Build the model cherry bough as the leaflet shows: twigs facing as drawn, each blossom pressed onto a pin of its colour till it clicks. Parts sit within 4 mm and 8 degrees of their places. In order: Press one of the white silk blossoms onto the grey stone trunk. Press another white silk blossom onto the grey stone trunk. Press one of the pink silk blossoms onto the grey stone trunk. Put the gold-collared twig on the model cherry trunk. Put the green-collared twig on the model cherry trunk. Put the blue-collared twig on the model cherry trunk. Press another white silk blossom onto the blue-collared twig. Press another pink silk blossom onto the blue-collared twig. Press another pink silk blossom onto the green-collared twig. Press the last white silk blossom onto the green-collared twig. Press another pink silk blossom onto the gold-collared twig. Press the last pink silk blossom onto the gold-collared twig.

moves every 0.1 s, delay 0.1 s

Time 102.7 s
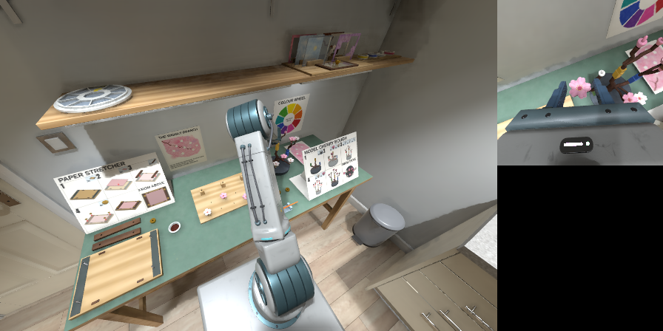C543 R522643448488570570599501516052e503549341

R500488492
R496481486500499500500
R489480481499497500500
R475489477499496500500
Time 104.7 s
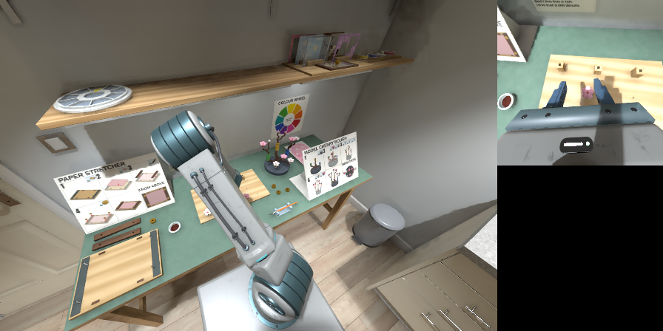C543 R459668383458575552578500563052e469546314

R479529452499493500500
R480530457499493499500
R482532464499494499500
R486529478
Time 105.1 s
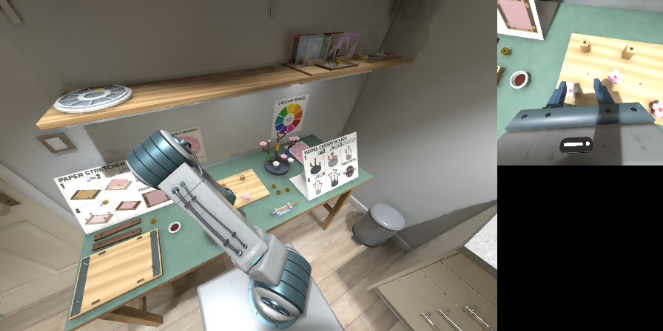C543 R451680365454575547572500570052e456555310

R490524489
R494516498
R497510501
R498504502
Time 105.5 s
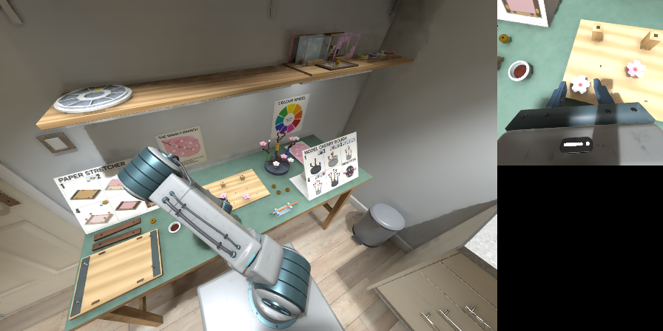C543 R448688363454576547571500570052e451563310

R499502501
R500501500
hold
hold
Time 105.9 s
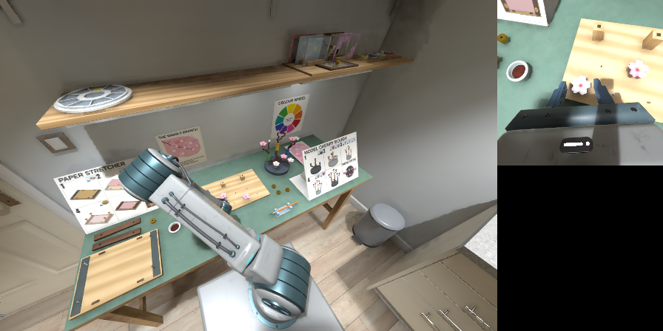C543 R448688363454576546571500570052e450564310

R498506503
R495512505
R495515505
R498512502
R501507500
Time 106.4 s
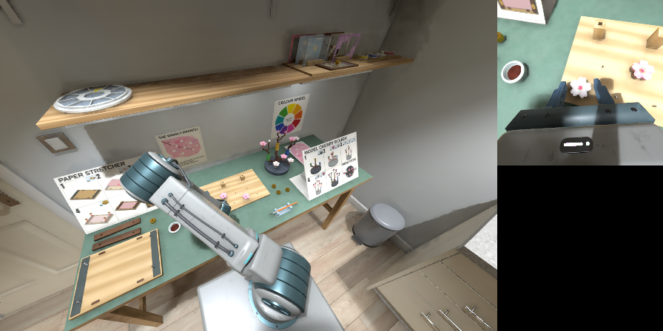C543 R446693364454576546571500570052e448569312

hold
hold
R500500500500500501460
R500500500500500501460
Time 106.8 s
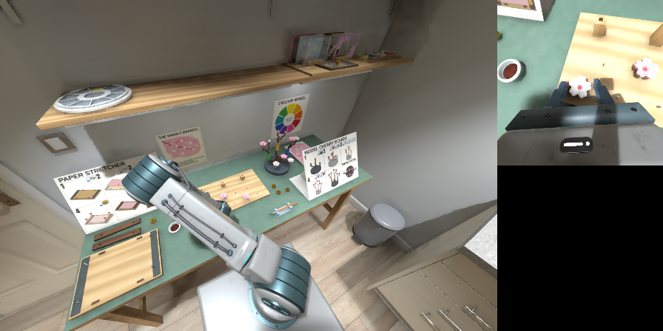C543 R447694364454576546571500570052e448570312

R500500500500500500460
R500499500500500500490
R500499500500500500490
R500500500500500500490
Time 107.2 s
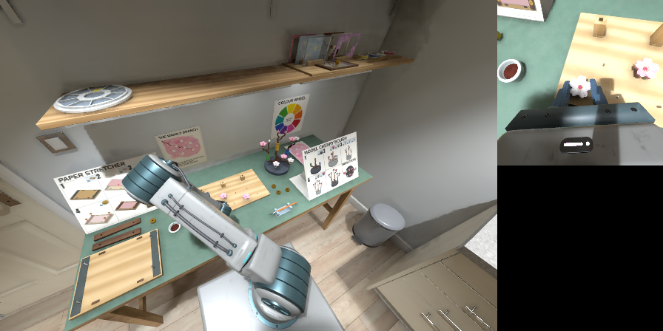C543 R447694364453575547571501570037e448570312

hold
hold
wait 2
R500491500
R501481501
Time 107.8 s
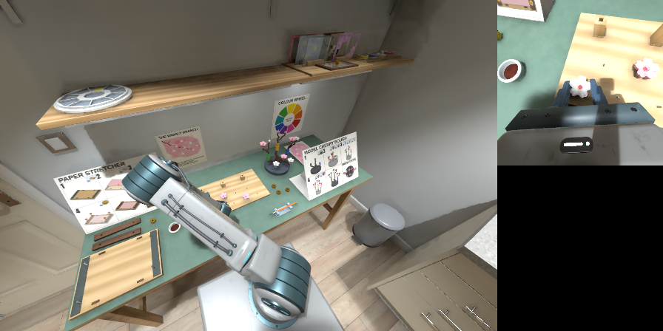C543 R447694364454575546571501570037e448569312

R505468505500501500500
R511461510500503500500
R519457519500505500500
R526457526500506500500
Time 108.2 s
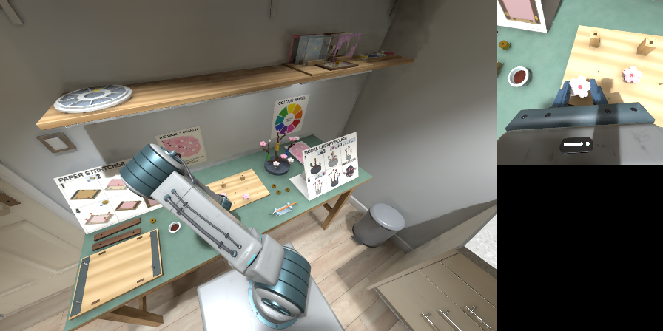C543 R449681367455575548573501568037e457554309

R531459531500506500500
R533461534500507500500
R534463535500507500500
R534465535500508500500
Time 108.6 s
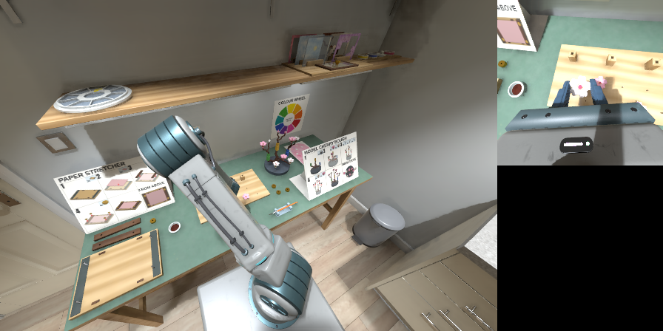C543 R461664380459575552579501561037e474541311

R536466536500509500500
R536467536500509500500
R537469537500509500500
R538470538500509500500
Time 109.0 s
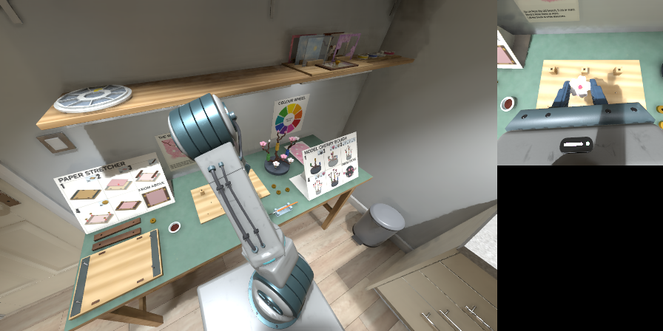C543 R475651394465575556585501552037e488534313

R538472539500509500500
R539474539500509500500
R539476540501509500500
R540479540501509500500
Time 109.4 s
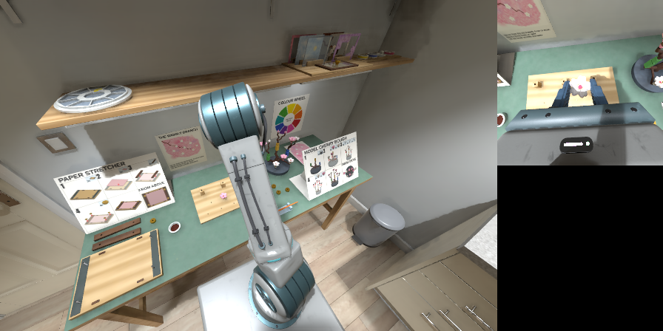C543 R491640410472575560591501541037e498532316

R541481541500509500500
R542483541500509500500
R542486542500508500500
R541489542500508500500
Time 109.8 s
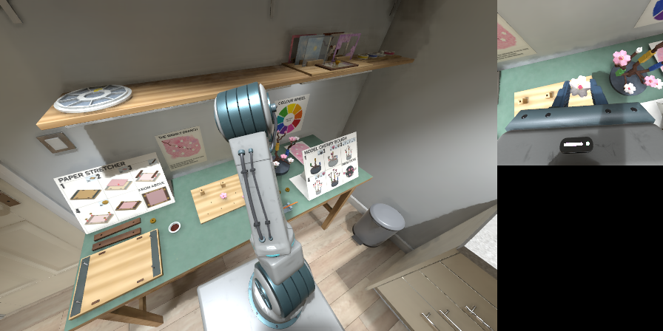C543 R507632427480575563596501529037e501535324

R542491543500507500500
R542494542501506500500
R539499540501505500500
R533503537501505500500
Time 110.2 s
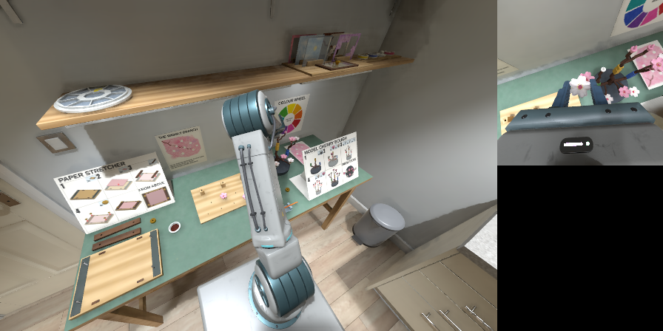C543 R524629444485575564598501520037e504544337

R523508529
R513510520
R505509511
R501507506
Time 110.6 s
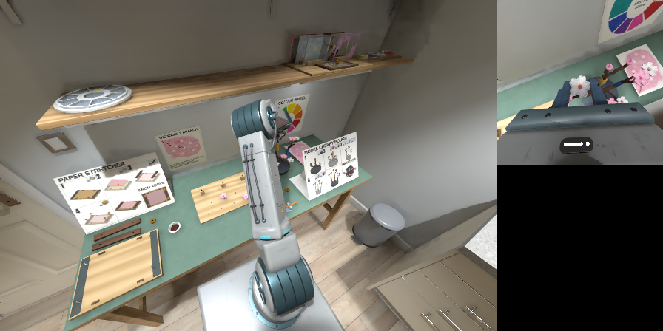C543 R532633455488575565599502517037e507552345

R499504503
hold
hold
hold
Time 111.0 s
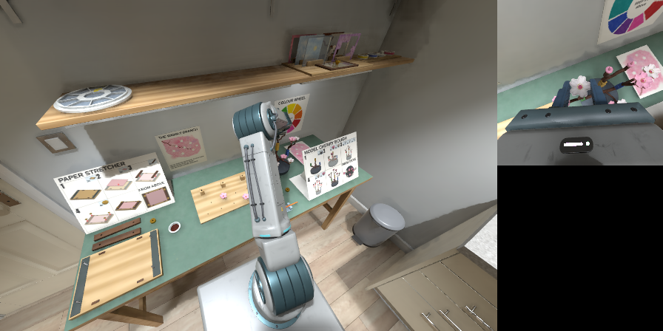C543 R532634456488575565599501517037e507553345

R500501500
R500502501
R500503501
R499503501
R499504500
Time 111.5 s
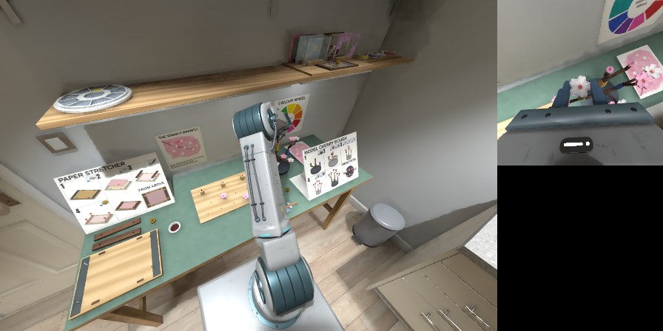C543 R532635457488575565599501517037e507553346

R500505500
R500506500
R500506500
R500506500
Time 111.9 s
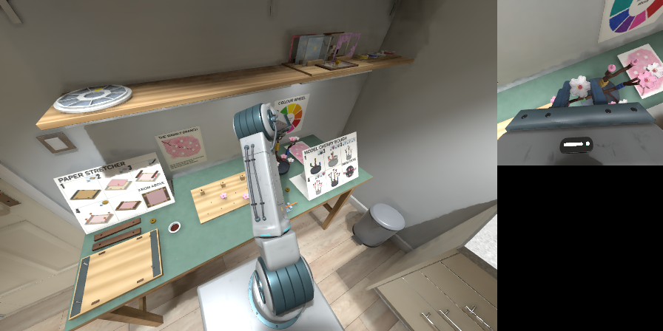C543 R532637457488575565599501517037e507554347

R500506500
R500505500
hold
hold
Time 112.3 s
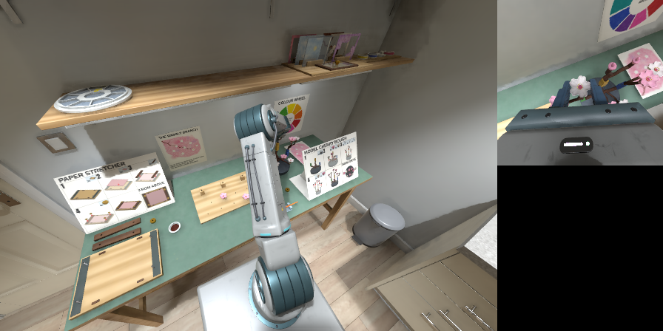C543 R532638457488574566599501517037e507555347

R500500500
hold
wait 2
R500500501500500500515
hold
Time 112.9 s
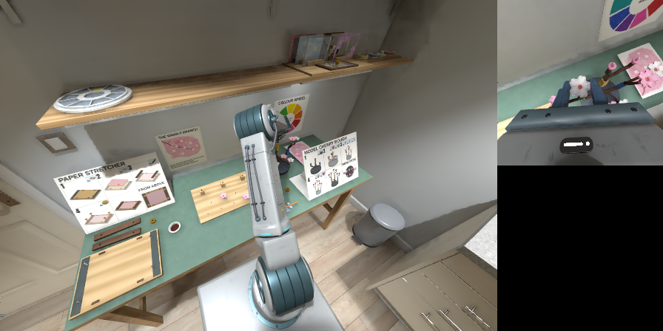C543 R532638457488575565599501517037e507555347

hold
hold
R500500499
R500495496
R499488493
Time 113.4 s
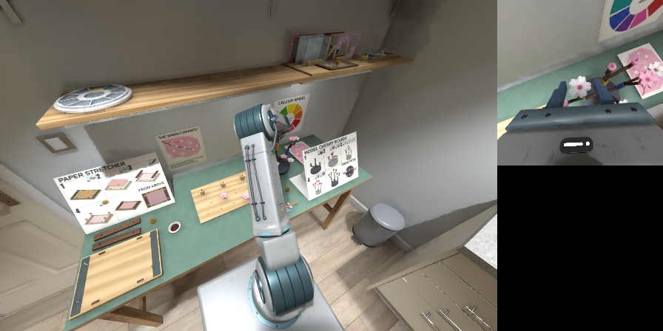C543 R532639457488575565599501517052e507554347

R496480486500498500500
R492478479500497500500
R484486472500495500500
R473498467499494500500
